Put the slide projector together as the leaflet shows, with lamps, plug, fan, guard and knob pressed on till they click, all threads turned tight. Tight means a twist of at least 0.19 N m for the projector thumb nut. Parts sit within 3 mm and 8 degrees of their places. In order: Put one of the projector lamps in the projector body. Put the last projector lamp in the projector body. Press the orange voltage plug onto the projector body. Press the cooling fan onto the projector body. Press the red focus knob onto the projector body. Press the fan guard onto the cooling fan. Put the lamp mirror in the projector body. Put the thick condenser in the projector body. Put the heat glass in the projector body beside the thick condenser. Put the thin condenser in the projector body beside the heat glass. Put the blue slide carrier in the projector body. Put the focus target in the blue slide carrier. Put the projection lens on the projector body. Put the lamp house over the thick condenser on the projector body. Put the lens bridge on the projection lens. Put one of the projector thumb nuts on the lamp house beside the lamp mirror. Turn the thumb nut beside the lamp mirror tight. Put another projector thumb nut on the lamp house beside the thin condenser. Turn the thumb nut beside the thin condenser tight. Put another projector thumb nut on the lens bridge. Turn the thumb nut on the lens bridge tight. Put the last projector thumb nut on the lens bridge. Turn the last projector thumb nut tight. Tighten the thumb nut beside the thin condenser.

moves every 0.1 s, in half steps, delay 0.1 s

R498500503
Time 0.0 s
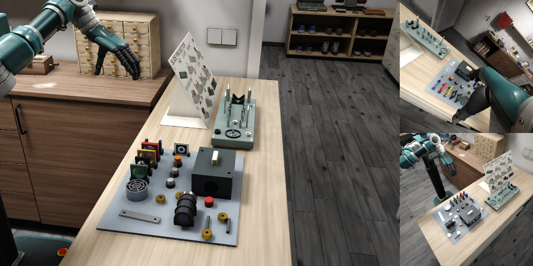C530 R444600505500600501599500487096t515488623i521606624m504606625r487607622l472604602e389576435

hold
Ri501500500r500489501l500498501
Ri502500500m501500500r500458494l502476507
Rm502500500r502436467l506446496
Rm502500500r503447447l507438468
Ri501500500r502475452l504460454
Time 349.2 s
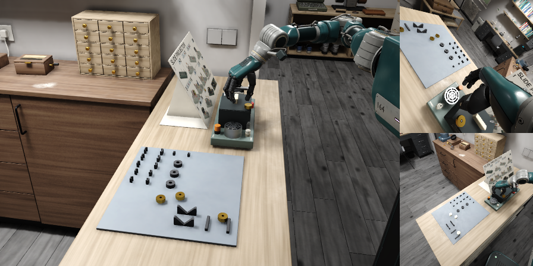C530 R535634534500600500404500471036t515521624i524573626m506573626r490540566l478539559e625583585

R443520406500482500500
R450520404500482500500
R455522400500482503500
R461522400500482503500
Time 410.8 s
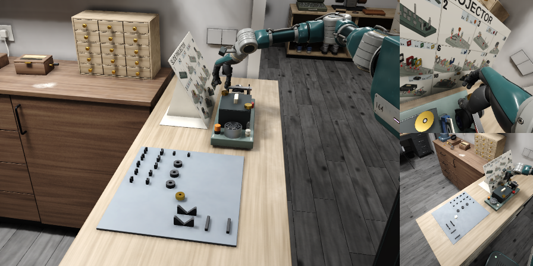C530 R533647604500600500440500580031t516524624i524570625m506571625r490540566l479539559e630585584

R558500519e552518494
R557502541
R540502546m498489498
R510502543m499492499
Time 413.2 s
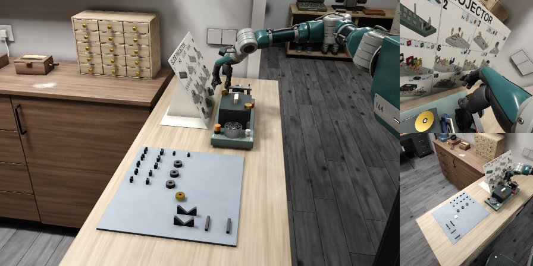C530 R531647605500600500440500580031t516524624i524570625m506570625r490540566l479539559e629585584

R558498519
R557502541
R540502546m498489498
R509500544m499492498
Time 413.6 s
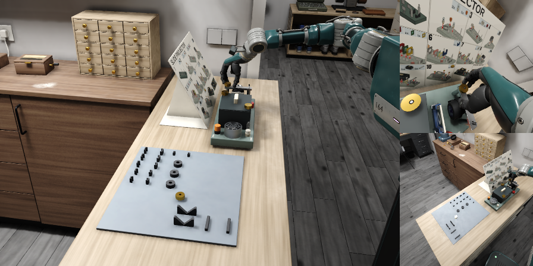C530 R541647612500600500440500580034t515524624i524574626m506571625r490540566l479539559e639587583

R472496527i499496499m500499500
R450498500i500499500
R448500476
R453498459i500501500
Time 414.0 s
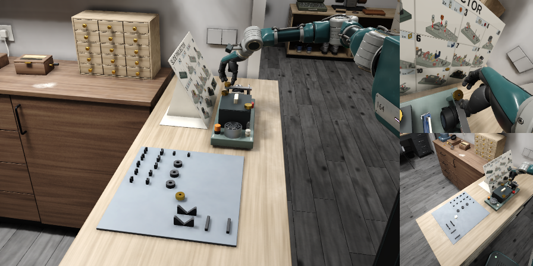C530 R534648614500600499440501580036t508519624i524570625m506570625r490540566l479539559e631585584

R466496449t508505500
R495498451t508508500
R530500467t502502500e531510499
R552498497t499500500e548518496
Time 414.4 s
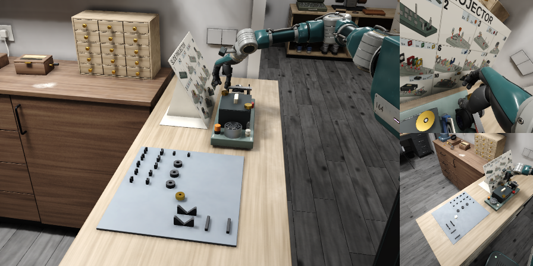C530 R533647604500600500440500580031t517524624i524571625m506570625r490540566l479539559e629585584

R559498522t498499500
R558502542
R542504547m498490498
R510502546i498494500m499492498
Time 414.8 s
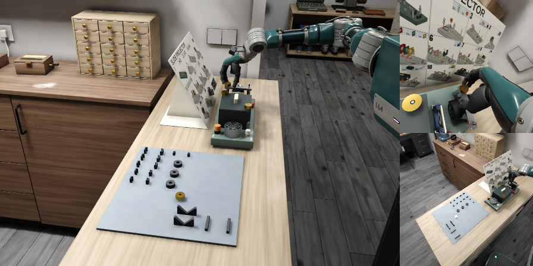C530 R541647613500600499440500580033t515523624i524572625m506570625r490540566l479539559e639587583

R472498527i499495500m500498500
R450498500i500499500m500501500
R448498476
R453498459
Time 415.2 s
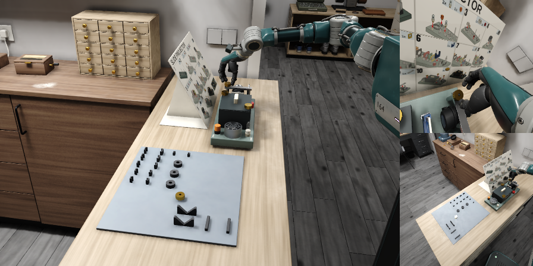C530 R534648614500600499440501580036t507520624i524570625m506570625r490540566l479539559e631585584

R465496453t510504500
R493500467t508508499
R523502487t502502500
R540500510
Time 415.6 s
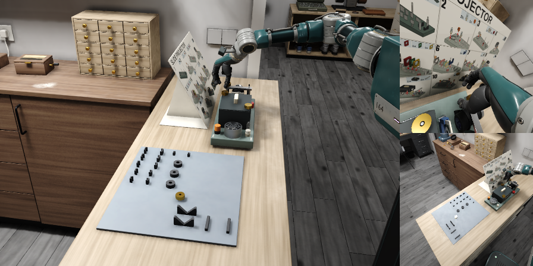C530 R532648607500600500440500580032t516524624i524570625m506571625r490540566l479539559e628584584

R538498516t499499500e532514497
R520498510t499500500
Rt499500500
hold
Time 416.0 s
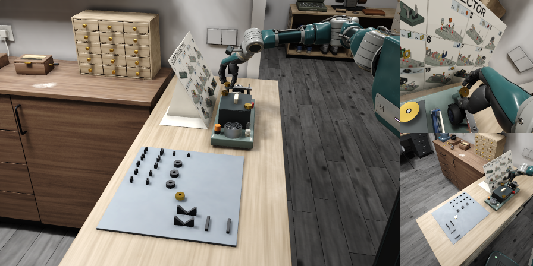C530 R535648610500600500440500580032t515523624i524570625m506571625r490540566l479539559e633586584

hold
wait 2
R502500497
hold
hold
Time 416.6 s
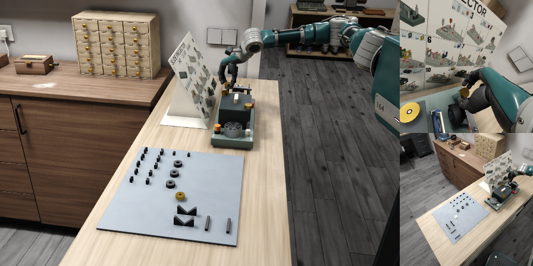C530 R535648609500600500440500580032t515523624i524570625m506571625r490540566l479539559e633586584

hold
Rt500505500i500495500m500495500
hold
Rt500505500i500495500m500495500
Rt500505500i500495500m500501500
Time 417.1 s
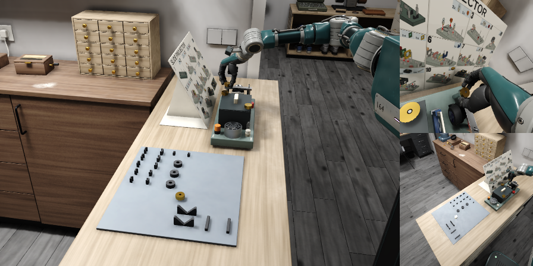C530 R535648610500600500440500580023t515528624i524565625m506567626r490540566l479539559e633586584

Rt500504500i500495500m500501500
Rt500504500i500497500
Rt500503499m500497499
Rt501512496i499493497m500492497r500501498l500500498
Rt502521492i498488496m500488496r500500497
Rt502521492i498488496l501500497
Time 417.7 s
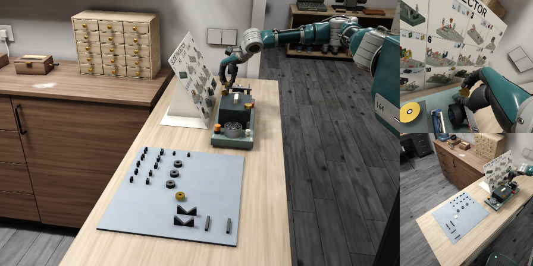C530 R535648609500600500440500580017t515532624i524563625m506567625r490540564l479539558e633586584

Rt502519494r500500497
Rr500500497l501500498
Rl500500498
Rr500500497l500500498
hold
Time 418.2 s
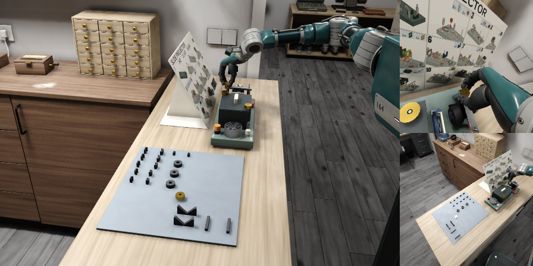C530 R535648609500600500440500580017t515532624i524562625m506567625r490540559l479540554e633586584

Rt502519493r500501497l500501498
R504498498500502500500
R506498499500514500500
R507498500500528500500r500501498l500501498
R508498499500542500500t503521492i497488496m499489496
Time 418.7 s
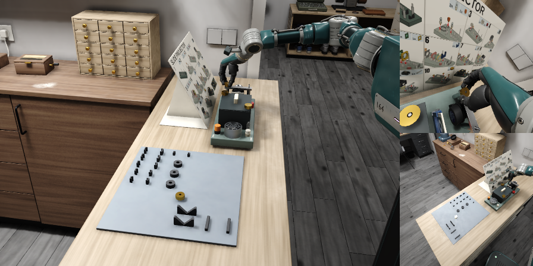C530 R535648609499600500452500588017t514533624i525563625m507567625r490541557l479541552e631586584

R508500499500554500500t503520493
R507500498498560499500t505522491i497487495m499488495r499501499l500501499
R508500496500562497500t506525490i497486495m499486495r499502499
R510500497500564497500t505525490i497485495m499484494
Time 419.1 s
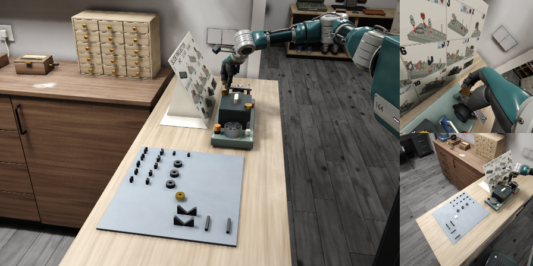C530 R534648609499600500492500600015t515535623i524562625m506568626r490543556l478542551e622583584

R511500496500566497500i497486495m499483493
R512502494498568499500
R510502493497568498500
R512502491497564498500
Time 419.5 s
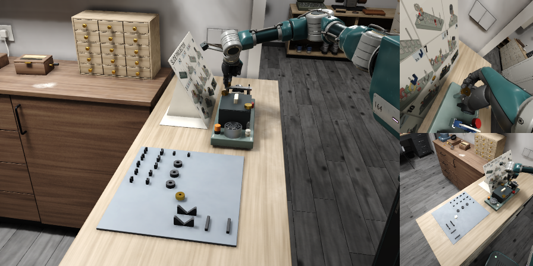C530 R534648609498600500533501594015t513535623i525561625m505569626r490543555l478542551e609580583

R512502491498558496500
R512502491498538496500t508524490i496486495m500480492
Rt502523490m500481494
R514500488
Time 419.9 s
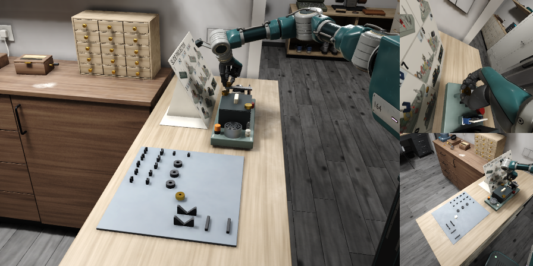C530 R534648610499600501557500582012t516537623i525558624m505570626r490543555l478542551e602579581

hold
hold
hold
R512500494t501512496i498494498m500489497
R511498499t500499500i500499500m500499500
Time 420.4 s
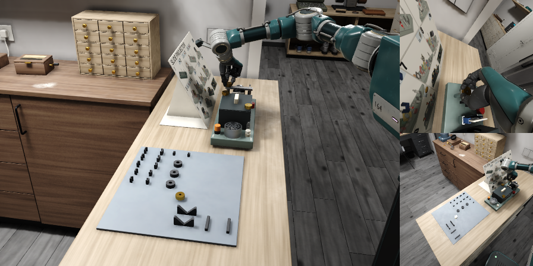C530 R534648610499600501557500582012t516538623i525558624m505570627r490543555l478542551e602579581

R513496500i500501500m500501500
R513496503t500499500i500502500m500502500
Rt500499500i499502500m500502500
R510498500t500499500i499502500m500503500
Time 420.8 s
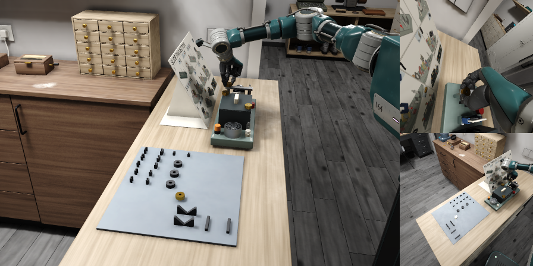C530 R535648610500600500557500582019t516533624i526561625m505572627r490543555l478542551e602579581

Rt499492499i500509499m500506499r500498504l500498503
Rt498490500i499511500m501503499r500499503l500499503
Rt497490500m501499499r500498507l501497504
R501498498500496500500t499496500i499502500m501495499r500499504l501499505
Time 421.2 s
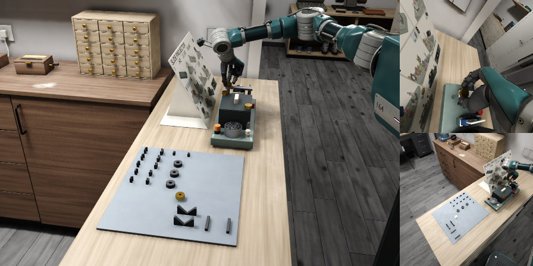C530 R536648611500600500558500582037t515523624i525572625m506576626r490541559l478541554e602580581

R501494496500472500500t499500500i499498500m500495499l500500503
R501490496502446501500t500502500r500500502l500500503
R505490496502428501500m500498500r500500502
R505494496502418501500r500500502
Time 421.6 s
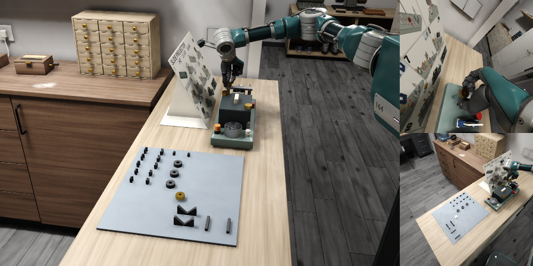C530 R536646610500600500527500596033t515523624i524570625m506571625r490541563l478540558e611581583

R504498498502416501500r500500502l501500501e582520508
R504500498502416501500r500500502l501500501
R501498498500422503500e568526499
R501498498500432503500
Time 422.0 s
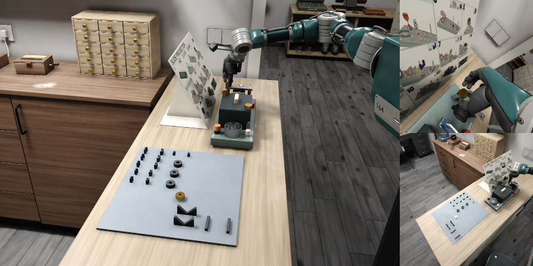C530 R536646610500600500473500596033t515523624i524570625m506570625r490541565l479539559e627585584

R502498497500446503500
R504500498502462501500
R501498498500480500500
R501498498
